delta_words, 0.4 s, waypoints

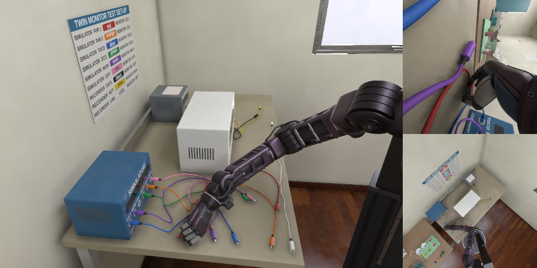R -80 664 557, -76 65 2, -3 0 -100, 3, tips 15 27 90, 15 49 91, 6 37 60, -8 34 54, -18 33 49. Base. Camera 666, -2 49 87, 100 4 0

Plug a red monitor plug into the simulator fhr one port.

R up 26 close 3t501507497i502493496m500500496r500500497l501501498 B500500500
